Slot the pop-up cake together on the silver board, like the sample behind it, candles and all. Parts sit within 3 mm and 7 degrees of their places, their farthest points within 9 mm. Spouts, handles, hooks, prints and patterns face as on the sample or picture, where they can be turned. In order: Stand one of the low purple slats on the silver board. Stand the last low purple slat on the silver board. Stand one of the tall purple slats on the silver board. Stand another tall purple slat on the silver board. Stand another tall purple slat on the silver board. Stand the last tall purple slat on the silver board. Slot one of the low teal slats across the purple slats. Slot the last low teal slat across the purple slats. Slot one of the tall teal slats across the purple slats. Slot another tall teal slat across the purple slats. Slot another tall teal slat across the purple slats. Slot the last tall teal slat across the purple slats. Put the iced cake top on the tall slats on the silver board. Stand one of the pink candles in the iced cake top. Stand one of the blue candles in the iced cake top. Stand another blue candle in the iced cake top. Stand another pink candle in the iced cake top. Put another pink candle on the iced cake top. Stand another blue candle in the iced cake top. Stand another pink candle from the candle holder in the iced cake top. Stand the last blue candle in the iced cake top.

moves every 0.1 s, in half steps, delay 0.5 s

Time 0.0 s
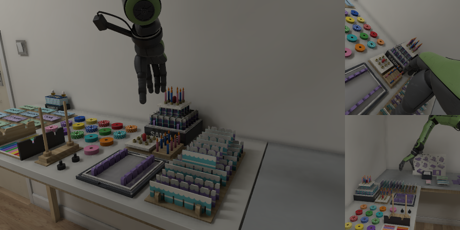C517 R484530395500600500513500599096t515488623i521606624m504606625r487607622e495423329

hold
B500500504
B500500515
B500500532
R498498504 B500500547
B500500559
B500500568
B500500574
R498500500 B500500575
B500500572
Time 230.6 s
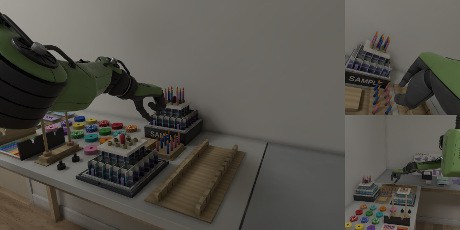C517 R485554426520593532575464556008t515531624i515563626m506544574r490540566e450514322

R512520550488506515500
R505506525493502507500
R501500504
hold
hold
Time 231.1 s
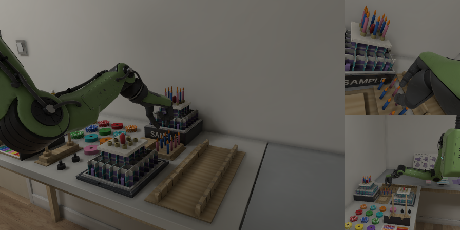C517 R491567440510598518591483538008t515531624i515563626m506544574r490540566e438533352

hold
hold
B494500500
B480500500
B466500500
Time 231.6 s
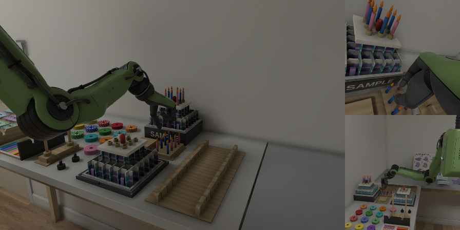C517 R492569446504599512593492536008t515531624i515563626m506544574r490540566e437534364

B462500500
B469500500
B484500500
hold
hold
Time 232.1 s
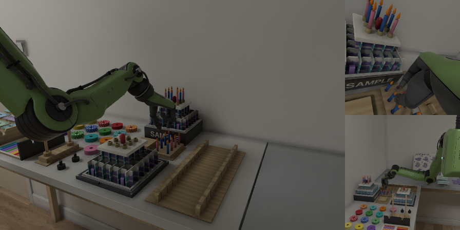C517 R491570444504599512593492536008t515531624i515563626m506544574r490540566e436534361

hold
hold
hold
hold
hold
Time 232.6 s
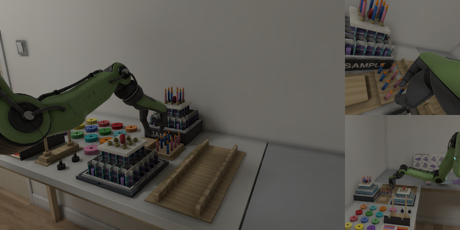C517 R485569431504599513593491536008t515531624i515563626m506544574r490540566e431534349

hold
hold
hold
R501512504500498500500t500503499i500496499m500500499
R505528511500496500500t501506498i501493498m500500497r500500498
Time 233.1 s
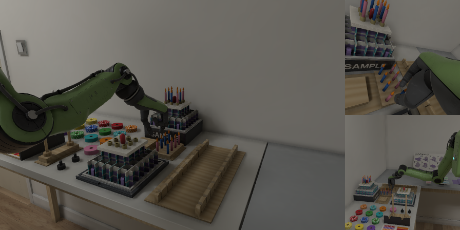C517 R486569432504599512593491536008t515531624i515563626m506544574r490540566e431534349

R505540511500496502500t500502500i500497500m500500499r500499500
R503542506500496500500t500503499i500497499m500500499r500500498
R500538502502496500500t500502500m500500497r500500497
R498530498502496500500t500498501i500503501m500500502r500500501
R498516498500498500500m500500502
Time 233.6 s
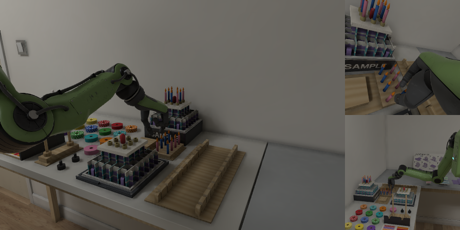C517 R486570432504599512593492537007t515531624i515562625m506544574r490540566e431534350

R500506500t500497501
Rm500500501
hold
hold
Rt500505500i500494500
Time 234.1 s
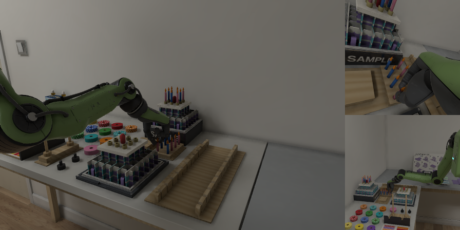C517 R486580434503599513591492540001t515535623i516558624m506544571r490540563e429535351

hold
Rt500505500i501493500
Rt500505500i501493499
Rt500504499i501495498m500500499
Rt500506497i501494497m500500497r500500497
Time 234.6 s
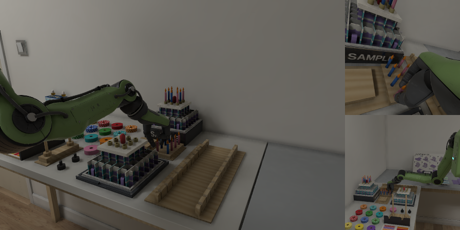C517 R486580434503599513591492540005t515532624i516561626m506544574r490540566e429535351

hold
Rt501506498m500500497r500500497
Rm500500497r500500497
hold
Rm500500497r500501498
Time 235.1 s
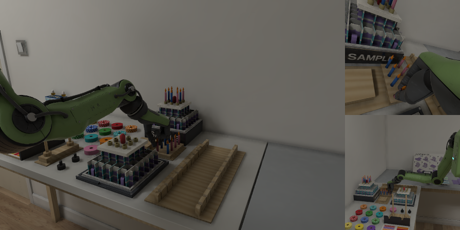C517 R486580434503599513591492540000t515536625i516555626m506544574r490540566e429535351

R500498500
R500490500e500490500
R500478500e500478500
R500474500e500474500
R500482500m500500499r500501499e500482500
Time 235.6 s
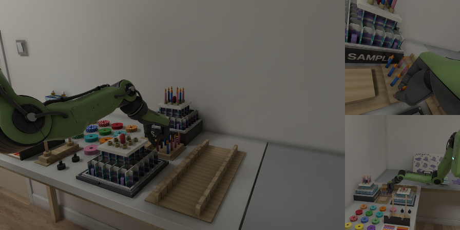C517 R486580434503599513591492540000t515536624i516555625m506544569r490540561e429535351

hold
R500500500
hold
hold
R498472500500502498500
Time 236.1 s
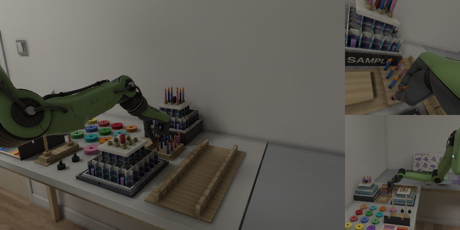C517 R486577434503599513591492540000t515536624i516555625m506544567r490541560e429532351

R497444496500506498500
R489430474498512500500
R478432449498520502500
R467438429498524502500
R458444422498524502500
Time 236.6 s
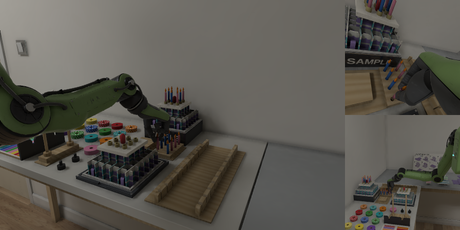C517 R486576434503599513591492540000t515536624i516555625m507544566r490542559e429531351

R452448419498524502500
R449450423498524502500
R447454425498522502500
R447462429498520500500
R459490444500512502500
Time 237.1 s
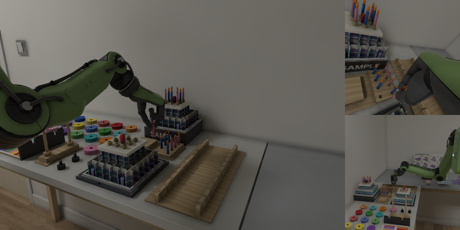C517 R483560425504599512596493529000t515536624i516555625m507544566r490542559e432529343

R472518464
R486534482499498504500
R497536496499496504500t502506498i500495499
R500526502
hold
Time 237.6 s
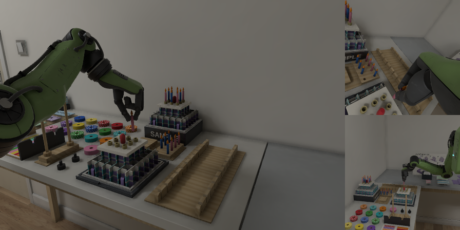C517 R470548405506599510599493509000t515536624i516555625m507544566r490542559e435526327

hold
hold
R500500498501488494500
R502500496501478490500
R501500496504472488500
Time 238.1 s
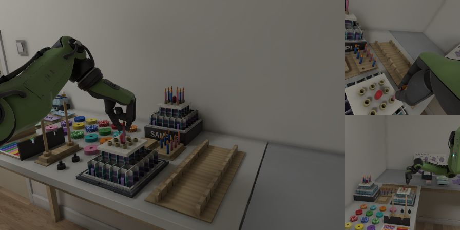C517 R466554400504599510599495509000t516537624i516556626m507544566r490542559e432525320

R498498498503474490500
R496498499503484494500
R498500502500494498500
hold
R500500502500500500500
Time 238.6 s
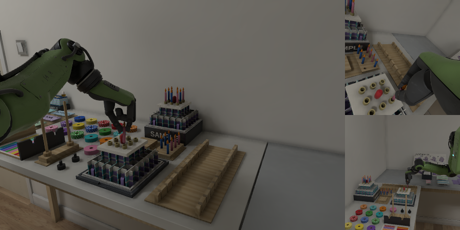C517 R467554399506599511598492517000t516537624i516556626m507544566r490542559e433524317

R500500500
R500508500e500506498
R500516500e500516498
R500518500t500505499i501494498e500518500
Re500510500
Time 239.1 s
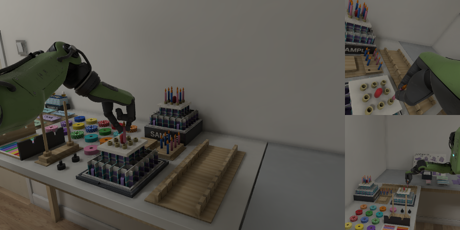C517 R466554399510599513595487529000t516537624i516556626m507544566r490542559e435520312

hold
hold
hold
hold
R500504500
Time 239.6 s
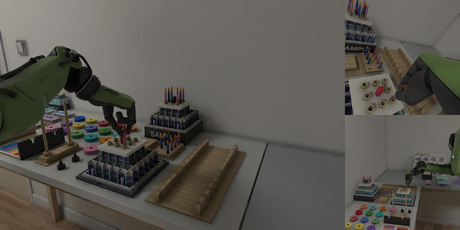C517 R467557399510599513595487528000t516537624i516556626m507544566r490542559e435522311

R500510500e500510498
R498512500e500514500
hold
hold
hold
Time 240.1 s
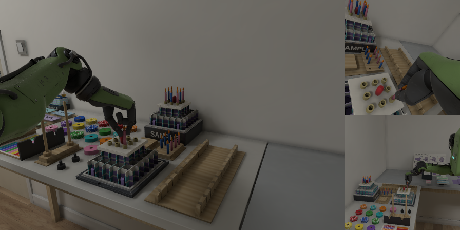C517 R467557399510599513595487528000t516537624i516555626m507544566r490542559e435523312

hold
Rt500503499i501497499
Rt500499500i500499500
Rt500498500i500501500
Rt500497500i499503500
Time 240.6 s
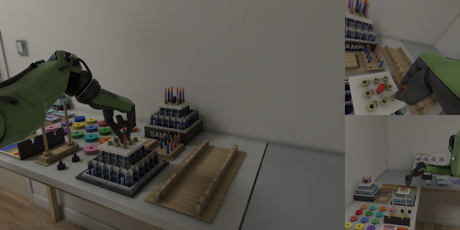C517 R466559399510599513595487528000t516537624i516555626m507544566r490542559e435525312

Rt500497500i499504500
Rt500496500i499506500m500500502r500499502
Rt500499500i500504500m500499503r500499504
Rm500498504r500499505
Rm500499504r500499504
Rm500500502
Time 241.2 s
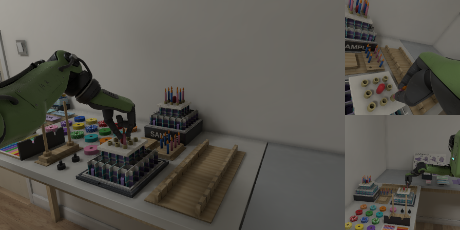C517 R466559399510599513595487528001t516534624i516557626m507544566r490542559e435525312

Rt499500500m500500502r500500502
Rm500501502
R500488500500502498500
R500470500501504496500
R503452504501508496500m500501501
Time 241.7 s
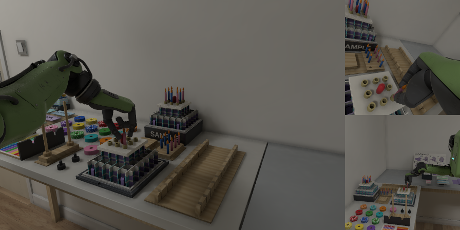C517 R466559399510599513595487528005t516532624i516562626m507542571r490540564e435525311

R511442511499512494500
R527460524497510496500
R551500541
R568534553496500501500
R572548556496498503500
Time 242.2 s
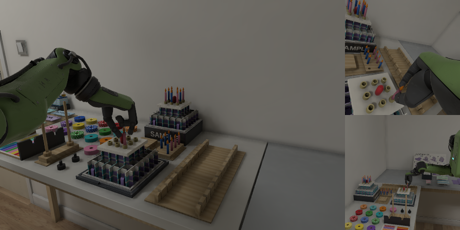C517 R467556399511598513595486527005t515532624i516562626m507543574r490540566e436524312

R567550557498496504500
R563554558498494504500
R555554557498492504500
R546550552498490504500
R534544547498492504500
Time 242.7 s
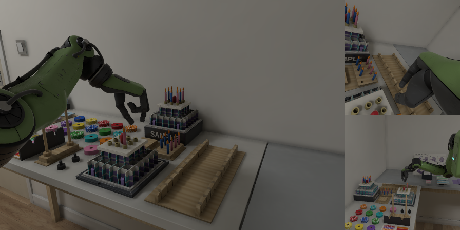C517 R476551407514599510596484522006t515532624i516562626m507544574r490540566e438527325

R525536540499492504500
R515526526500494502500
R507512511
hold
hold
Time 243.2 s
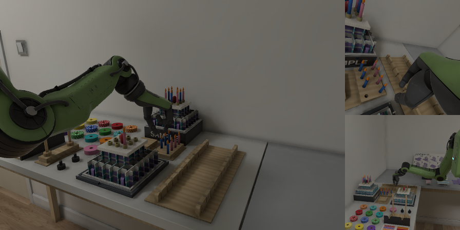C517 R491565422508599508596490528006t515532624i516562626m507544574r490540566e436531342

hold
R503520506500496500500
R507540511500494500500
R505548509500492500500
R501542504500494500500
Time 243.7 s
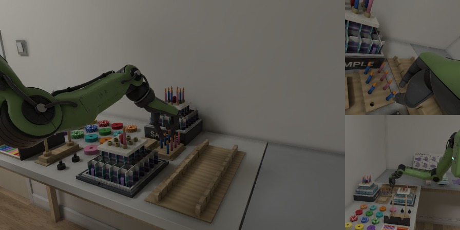C517 R494571428506600507595492532006t515532624i516562626m507544574r490540566e435532350

R500526500
hold
hold
hold
Rt500505500i500493500
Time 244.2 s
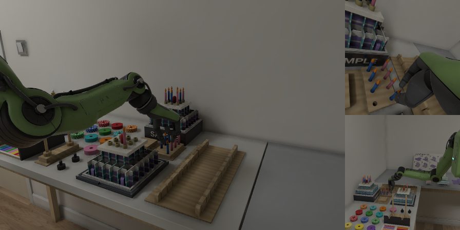C517 R495577429506600507593492535006t515532624i516562626m507544574r490540566e434532351

hold
Rt500505500i501492499
Rt500505500i501493499
Rt501504498i501494498m500500499r500500499
R500500500500500500500t501506497i501493497m500500497r500500497
Rt501507497
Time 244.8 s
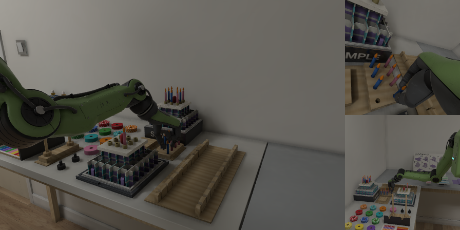C517 R495580429505600507593492536004t515533624i516561626m507544574r490540566e433533352

Rt501507498m500500497r500500497
R498500500t501506499m500500497r500500497
R498496500
R500486500m500500497r500501498e500486500
R500476500e500474500
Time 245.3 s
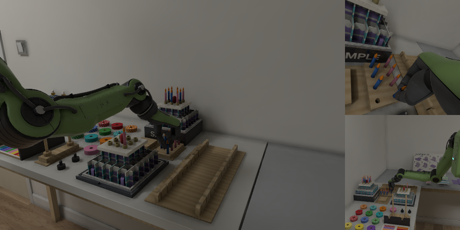C517 R495580429505600508593492536000t515536624i516554626m507544573r490541565e433533352

R500476500e500474500
Re500488500
R500498500
hold
hold
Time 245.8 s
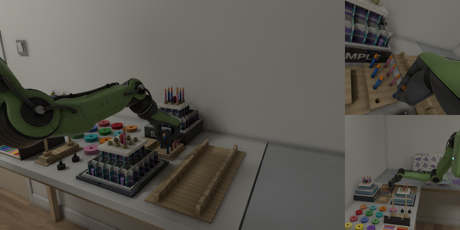C517 R495579429505600507593492536000t515536625i516555625m507544569r490541560e433532352

hold
R496470498500504500500
R489444491500506498500
R471430474498510500500
R449432455496514503500
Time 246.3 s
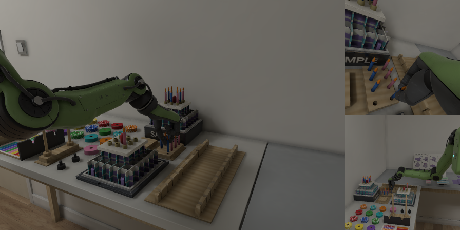C517 R495576429505600507593492536000t515536625i516555625m507544567r490542560e433528352

R436434445496516503500
R433438441496516503500
R431444441496514503500
R433452441496512503500
R440470448496510503500
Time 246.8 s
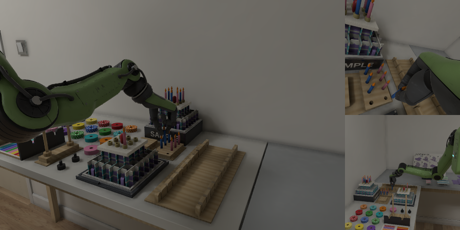C517 R491565426506600507595492531000t515536625i516555625m507544567r490542560e434528348

R451490457
R471514476
R489530491499498504500i501495499m500500499r500500499
R498526500
Rt502507498
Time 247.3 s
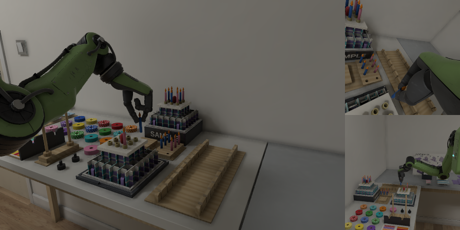C517 R475551410505600503598495519000t515536625i516555625m507544567r490542560e434528335

hold
hold
hold
R502500502
hold
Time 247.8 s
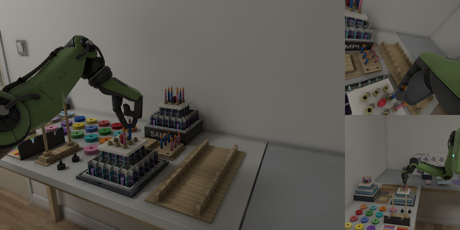C517 R469554405503600502598497519000t515536625i516555626m507544566r490542559e432528329

hold
hold
R502498498
hold
hold
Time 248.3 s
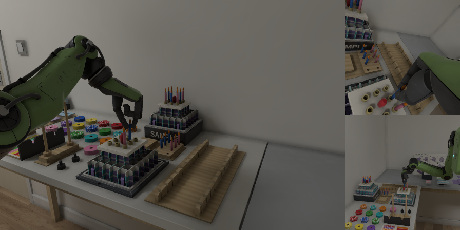C517 R470554406503600502598497519000t516537624i516555626m507544566r490541559e432528329

hold
R500504500
R500512500e500510498
R500518500e500518498
R500514500e502518500
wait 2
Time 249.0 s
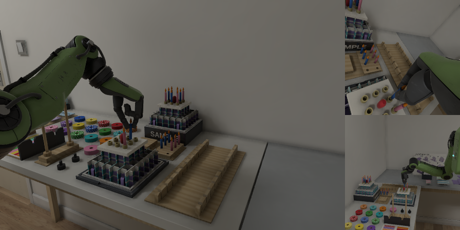C517 R470554406503600502598497519000t516537624i516555626m507544566r490541559e432528329

R498498500
hold
hold
R500502500
R500508500e500508498
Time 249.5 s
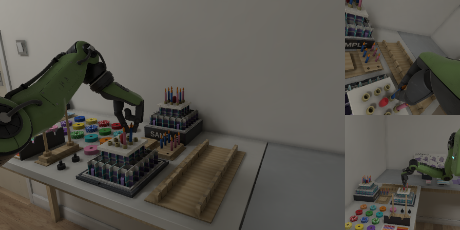C517 R470557406503600502598497519000t516537624i516556626m507544566r490541559e432531329

R500512500e500512498
Re502510500
Rt500506498i501493498
hold
hold
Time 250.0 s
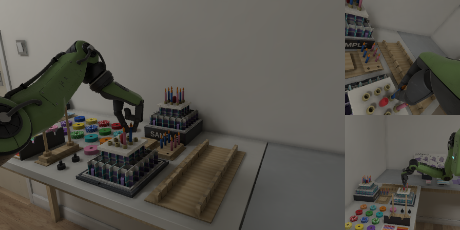C517 R470557406503600502598497519000t516537624i516556626m507544566r490541559e432531329

hold
hold
hold
hold
hold
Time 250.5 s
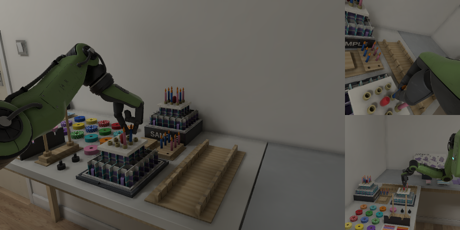C517 R470558406503600502598497519000t515537624i516555626m507544566r490541559e432532329

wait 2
Rt501505498i501494498
Rt500502499i500497499
Rt500499500i500501500
Rt500499500i500502500
Rt500497500i500503500
Rt500496500i499504500
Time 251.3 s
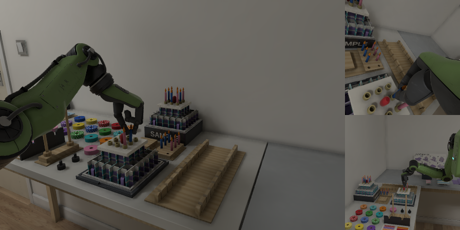C517 R470558406503600502598497519000t515537624i516555626m507544566r490541559e432532329

Rt500496500i499506500m500500502r500499502
Rt500499500m500501503r500499505
Ri500502499m499501504r500499505
Rm500500502r500500504
Rm500500502
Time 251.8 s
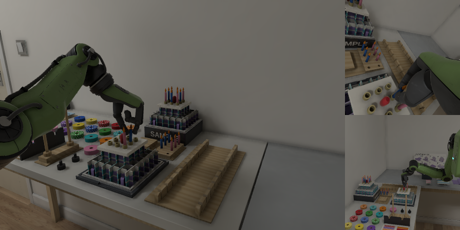C517 R470559406503600502598497519002t515534624i516558626m507544566r490541559e432532329

R500486500500502498500m500500502
R500466500501504496500r500500501
R503446506501506496500m500500502
R506438513501506496500
R520464533504504499500m500499501
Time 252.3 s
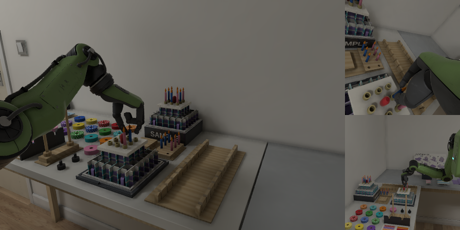C517 R470559406503600502598497519006t515532624i516562625m506545570r490540565e432532329

R538508553510498499500m500499501
R548540567514494502500
R548550569516494502500
R546554568516494502500
R542558566516492500500
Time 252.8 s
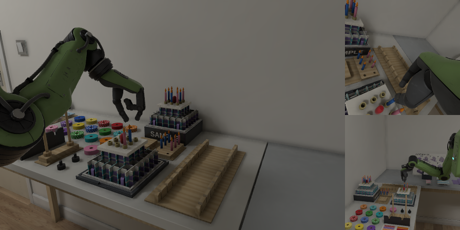C517 R471548407506600503599494515007t515532624i516562625m507545573r490540566e435531333

R535556561516492500500
R529552554516494500500
R522546545514494500500
R518538537512494500500
R509524523
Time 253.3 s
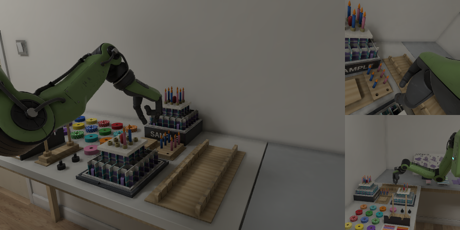C517 R483558425503599515598494519006t515532624i516562625m507544574r490540566e434532344

R503510508
hold
hold
hold
R503520506500498500500
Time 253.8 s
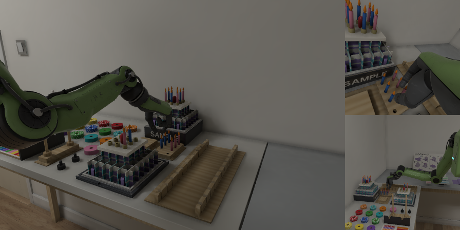C517 R489570438501597526597492523006t515532624i516562625m507544574r490540566e431533352

R507540511500496500500
R505548509500494500500
R501542504
R500526500502498500500
hold
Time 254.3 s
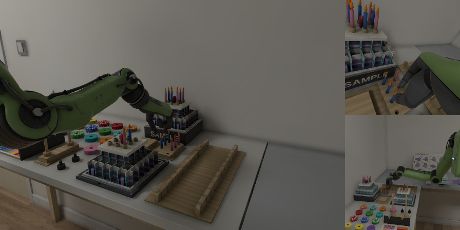C517 R489571438501596527597492524006t515532624i516562625m507544574r490540566e431533353

hold
hold
Rt500504500i500497500
Ri500496500
Rt500504500
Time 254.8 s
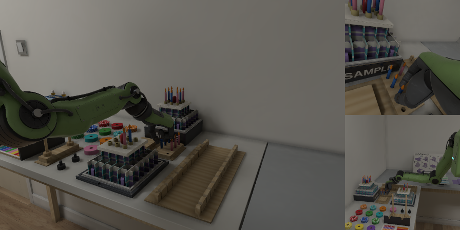C517 R490581440500596527596493527006t515532624i516562625m507544574r490540566e429534355

Rt500504500i500496500
Rt500504500i501496500
Rt500502500i500497500
Rt500503499i500497499r500500499
Rt501505498i501495498m500500497r500500497
Rt500507498i501494498
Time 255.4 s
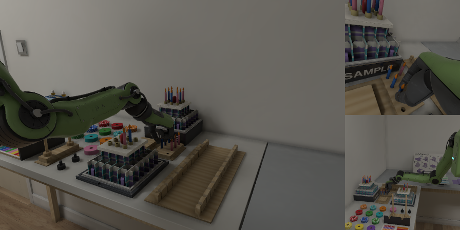C517 R490581440500596527596493527001t515536624i516559625m507544574r490540566e429534355

Rm500500497r500500497
Rm500500497r500500497
Rt501506498i501494498m500500497
Rm500500497r500501498
R500498500
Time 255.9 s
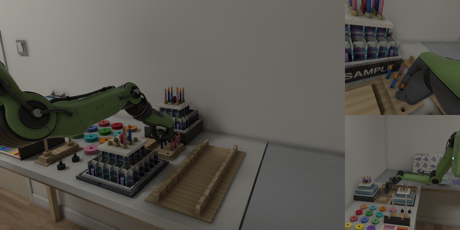C517 R490581440500596527596493527000t515537624i516557625m507544573r490540565e429534355

R500490500
R500480500e500482500
R500474500e500472500
R498480500e500478500
R498494500
